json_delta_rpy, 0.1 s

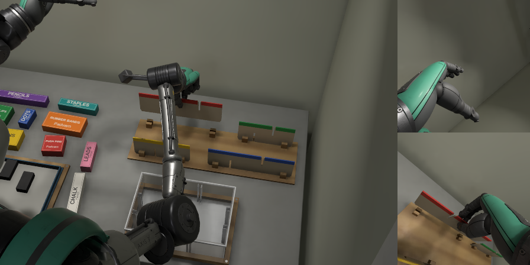R 659 -77 129, 8 -12 -99, 96 29 4, 0, tips 15 38 124, 24 52 126, 7 52 126, -10 41 60, -21 40 54. L 502 33 555, 58 -81 12, -78 -59 -23, 96, tips 15 12 123, 21 -106 124, 4 -106 125, -13 -107 122, -28 -104 102. Camera -200 -545 1158, 58 28 -76, 45 -89 2

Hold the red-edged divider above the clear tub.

{"right": {"position": {"x": 0.0, "y": -0.1, "z": 5.1}}}
